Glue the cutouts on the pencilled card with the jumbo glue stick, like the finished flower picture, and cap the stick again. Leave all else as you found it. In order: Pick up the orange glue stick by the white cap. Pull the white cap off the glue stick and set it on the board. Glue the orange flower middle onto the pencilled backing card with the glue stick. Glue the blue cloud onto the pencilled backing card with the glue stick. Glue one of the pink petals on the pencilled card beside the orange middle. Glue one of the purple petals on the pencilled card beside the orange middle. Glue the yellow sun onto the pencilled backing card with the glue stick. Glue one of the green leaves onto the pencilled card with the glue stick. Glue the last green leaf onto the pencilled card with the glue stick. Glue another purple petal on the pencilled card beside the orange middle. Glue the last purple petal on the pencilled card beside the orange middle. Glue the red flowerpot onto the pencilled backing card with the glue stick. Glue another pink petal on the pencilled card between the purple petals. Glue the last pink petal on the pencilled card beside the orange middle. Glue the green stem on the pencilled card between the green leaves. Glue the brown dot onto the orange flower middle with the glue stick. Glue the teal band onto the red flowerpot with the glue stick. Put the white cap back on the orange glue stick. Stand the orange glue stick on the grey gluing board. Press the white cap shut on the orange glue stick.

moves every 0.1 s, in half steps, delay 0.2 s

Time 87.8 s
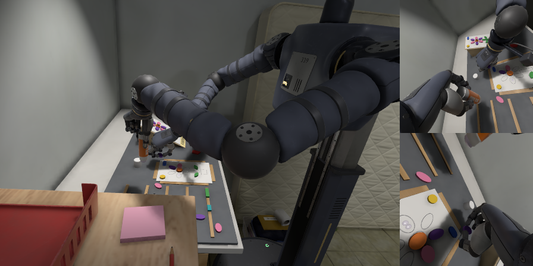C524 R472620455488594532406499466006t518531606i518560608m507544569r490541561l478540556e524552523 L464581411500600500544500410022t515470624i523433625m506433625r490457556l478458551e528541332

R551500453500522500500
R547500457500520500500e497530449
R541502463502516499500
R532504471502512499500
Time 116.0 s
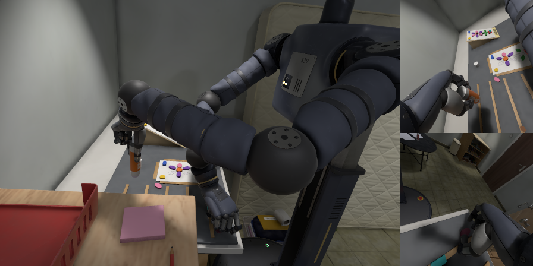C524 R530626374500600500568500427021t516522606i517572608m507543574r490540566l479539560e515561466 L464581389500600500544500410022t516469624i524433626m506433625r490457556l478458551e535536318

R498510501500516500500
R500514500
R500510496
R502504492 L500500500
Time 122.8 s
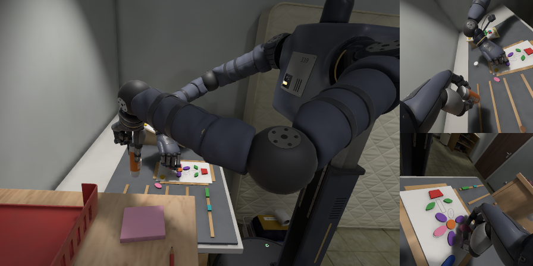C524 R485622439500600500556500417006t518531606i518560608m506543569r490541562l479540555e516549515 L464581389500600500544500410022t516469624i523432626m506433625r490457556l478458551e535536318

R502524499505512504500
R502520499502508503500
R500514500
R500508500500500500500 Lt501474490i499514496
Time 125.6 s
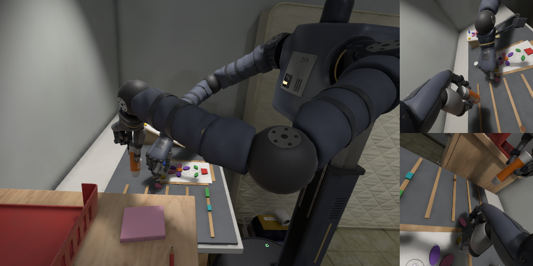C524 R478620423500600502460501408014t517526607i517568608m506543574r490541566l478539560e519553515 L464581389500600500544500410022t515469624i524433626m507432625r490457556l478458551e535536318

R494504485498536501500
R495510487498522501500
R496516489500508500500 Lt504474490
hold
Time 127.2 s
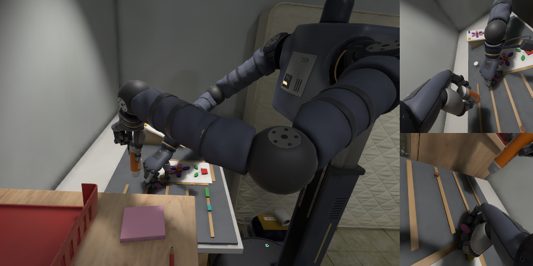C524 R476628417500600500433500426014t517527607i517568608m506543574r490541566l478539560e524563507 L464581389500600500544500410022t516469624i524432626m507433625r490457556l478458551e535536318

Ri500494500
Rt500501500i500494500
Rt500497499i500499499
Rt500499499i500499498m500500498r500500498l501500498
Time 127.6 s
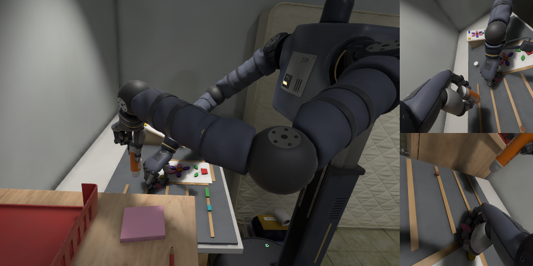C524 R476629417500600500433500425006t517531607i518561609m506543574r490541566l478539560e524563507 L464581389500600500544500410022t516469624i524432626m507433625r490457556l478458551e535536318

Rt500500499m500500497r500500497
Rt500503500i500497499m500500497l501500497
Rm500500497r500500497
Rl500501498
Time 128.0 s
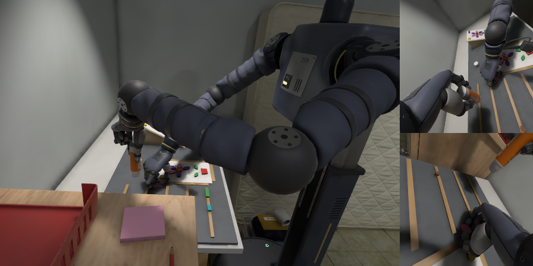C524 R476629417500600500433500425007t517530606i518560607m506543572r490541564l479539558e524563507 L464581389500600500544500410022t516469624i524432626m507433625r490457556l478458551e535536318

R500496500m500501498
R500492500
R500488500
R500484500
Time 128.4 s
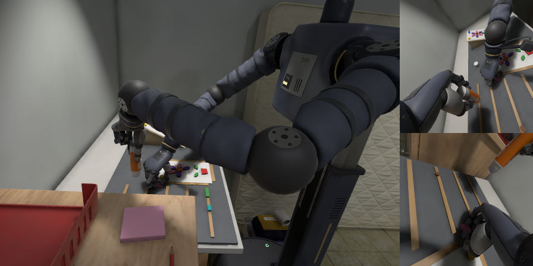C524 R476628417500600500433500425006t517531607i518560608m506544569r491541562l479540556e524563507 L464581389500600500544500410022t516469624i524432626m507433625r490457556l478458551e535536318

R501478502
R505472504
R524472523500492500500
R544478546500484500500
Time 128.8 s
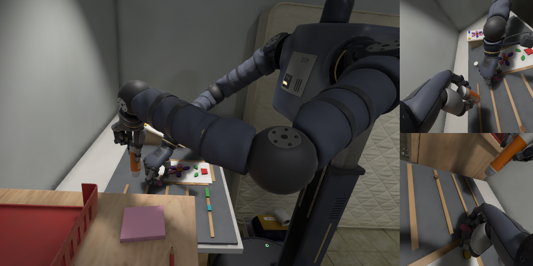C524 R476624418500600500433500426006t517531607i518560608m506544569r491541562l479540556e523562508 L464581389500600500544500410022t516469624i524432626m507433625r490457556l478458551e535536318

R564488565500478500500
R574496575500476500500e533458583
R573500573500474500500
R563502563500476500500
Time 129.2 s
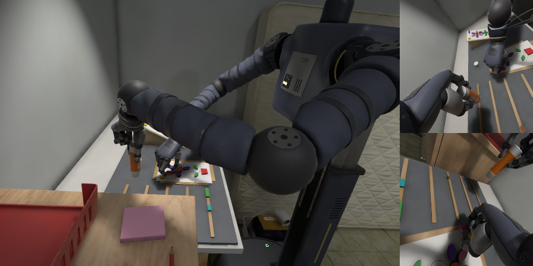C524 R489620431499600500445500416006t517531607i518560608m506544569r491541562l479540556e529555525 L464581389500600500544500410022t516469624i524432626m507433625r490457556l478458551e535536318

R542508543500486500500
R523512521501494497500
R508510507
R501504502500498500500
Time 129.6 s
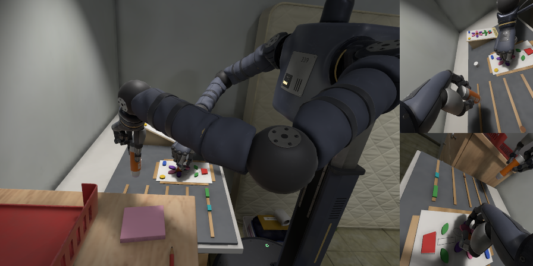C524 R499621441500600500456500410006t517531607i518560608m506544569r491541562l479540556e535549535 L464581389500600500544500410022t516469624i524432626m507433625r490457556l478458551e535536318

R500500500
hold
hold
hold
R499508498503502498500
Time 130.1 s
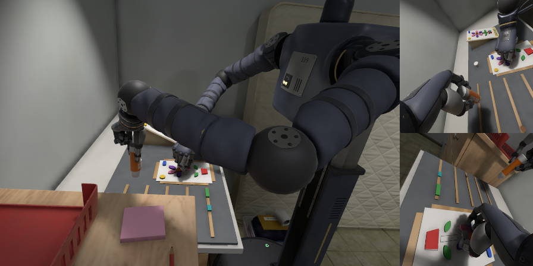C524 R499622441500600500456500410006t517531607i518560608m506544569r491541562l479540556e535549535 L464581389500600500544500410022t516469624i524432626m507433625r490457556l478458551e535536318

R499516498507504496500
R501522497507504496500
R502524499505502497500
R502518499
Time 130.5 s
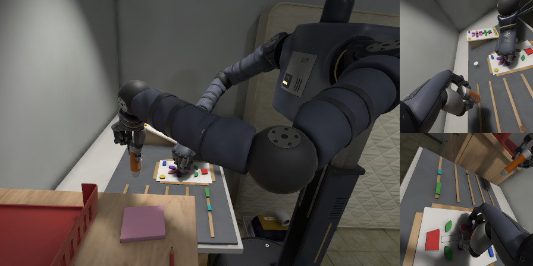C524 R499624441502600503455503411006t517531607i518560608m506544569r491541562l479540556e534550533 L464581389500600500544500410022t516469624i524432626m507433625r490457556l478458551e535536318

R500512500
R500506500
hold
Rt500500499i500499500
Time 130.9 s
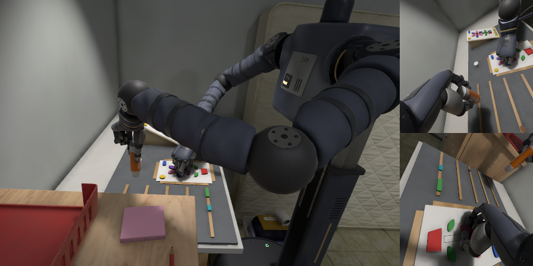C524 R499628441502600505454505411006t518531607i518560608m506544569r491541562l479540556e534552531 L464581389500600500544500410022t516469624i524432626m507433625r490457556l478458551e535536318

R501500502t500499500i500501500 L501500502
R501498502t500498500i500503500 L507502508
R500494500t500499500i500501500 L515506519t502474490
R500486500t500498500i499503500m500500501 L531510538
R501478502500502500500t500500499m500500503r500500502l500500502 L544516553
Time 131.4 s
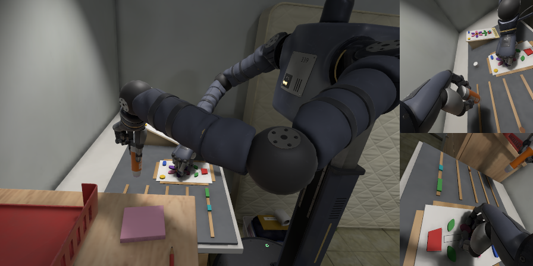C524 R499627441503600505454505411009t517530607i518562608m506544569r491541562l479540556e534552532 L465581390500600500544500410022t516469624i524432626m507433625r490457556l478458551e535536318

R502468508500504500500i500502500m500500504l500499503 L553520566
R505462520500506500500t500501500m500500504 L560522574
R511470544499516503500m500500502r499500502 L564522577
R519486570499526503500m500500502l500500501 L564524577
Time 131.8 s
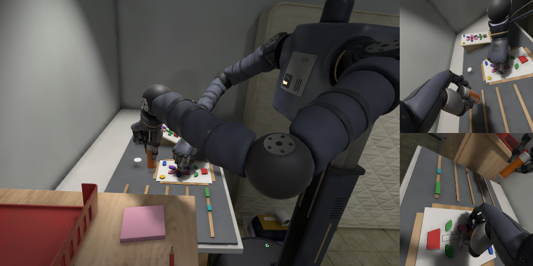C524 R500622442503600505452505412010t518529606i518564608m506544572r491541564l479540558e534550533 L475585402500600500544500410022t516469624i524433626m507433625r490457556l478458551e536539319

R524494583500530500500r500500502 L562522578
R526494586498532501500 L562522578
R526494586498532501500 L561522576
R525494585500532500500 L563524575e492528546
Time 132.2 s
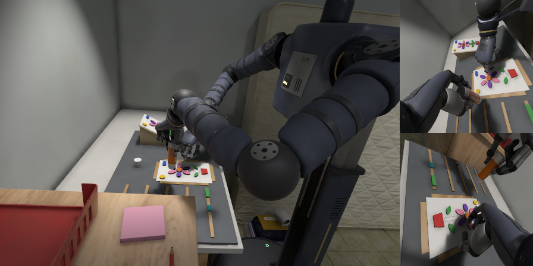C524 R504618457502600504436504423010t518529607i518564608m506544574r490541566l478539559e544543544 L489590420499600500544500410022t516469624i524433626m507433625r490457556l478458551e535545325

R521494578500528500500 L563524575
R517496566498524501500 L560524574
R513498548498518501500 L552526565
R509498529500512500500 L542528550
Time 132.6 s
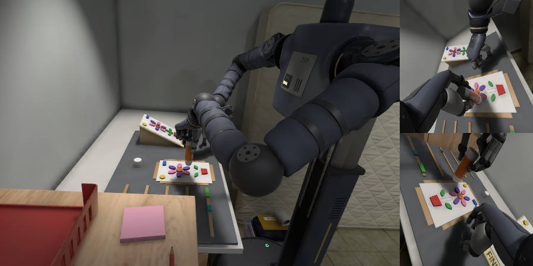C524 R509617477502600502419502441010t518530607i518564608m506544574r490541566l479539559e557528554 L505596438500600500544500410022t516469624i524433626m507433625r490457556l478458551e533554339

R504498511 L525528527
L509524508
L500514500
hold
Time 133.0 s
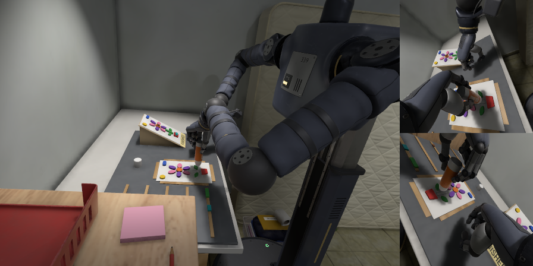C524 R511617481502600501416502446010t518530607i518564608m506544574r490541566l479539559e558525556 L511602446500600500544500410022t516469624i524433626m507433625r490457556l478458551e534558344

hold
hold
R500500500
hold
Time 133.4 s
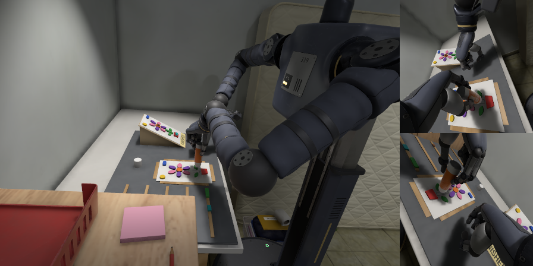C524 R511617481502600502416502446010t518530607i518564608m506544574r490541566l479539559e558525556 L511603446500600500544500410022t516469624i524433626m507433625r490457556l478458551e535559345

hold
L499508498
L498516497
L500520496
L498520497
L499516498
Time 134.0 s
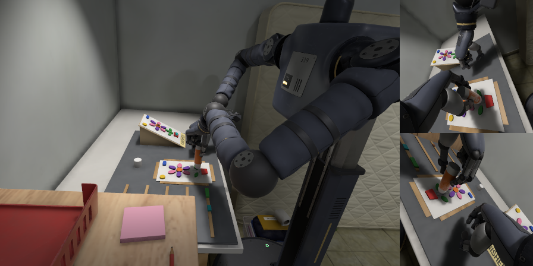C524 R510617481502600502416502446010t518530607i518564608m506544574r490541566l479539559e558525556 L510605445500600500544500410022t516469624i524433626m507433625r490457556l478458551e536560344

L499512498
L496506500
L490502499
L486502499
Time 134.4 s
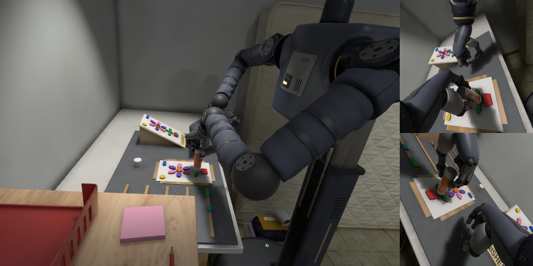C524 R510617481502600502416502446010t518530607i518564608m506544574r490541566l479539559e558525556 L510608445500600500544500410022t516469624i524433626m507433625r490457556l478458551e537561344

L483502498
L483502498
L483500498
L489492497
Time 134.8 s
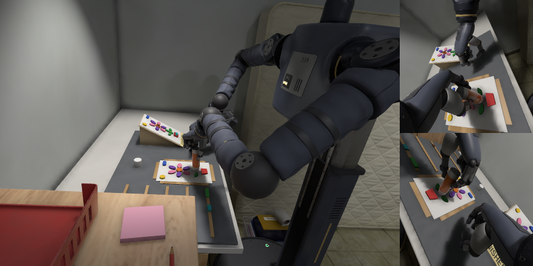C524 R511617481502600502416502446010t518530607i518564608m506544574r490541566l479539559e558525556 L507608445500600500544500410022t516469624i524432626m507432625r490457556l478458551e536560345

L495482498
L488472500
L474470499
L452482497e478474506
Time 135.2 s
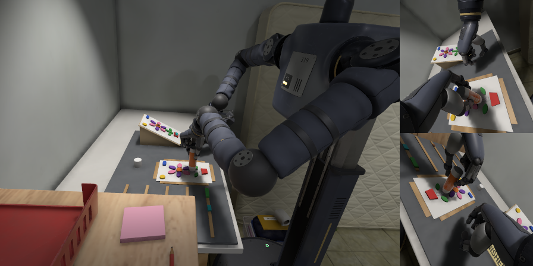C524 R510617481502600502416503446010t518530607i518564608m506544574r490541566l479539559e558525556 L505607444500600500544500410022t516469624i524432626m507432625r490457556l478458551e535559345

L441498497
L454512496
L476520498
L493518499
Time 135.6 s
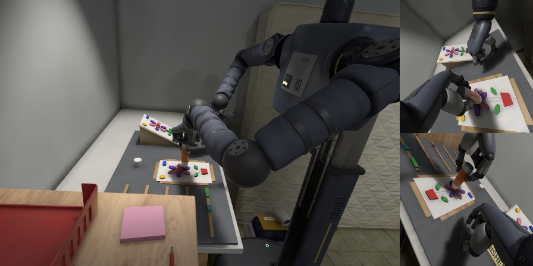C524 R511617481502600502416502446010t518530607i518564608m506544574r490541566l479539559e558525556 L496603444500600500544500410022t516469624i524432626m507432625r490457556l478458551e531554346

L500512500
L502508499
L500502500
L500492500
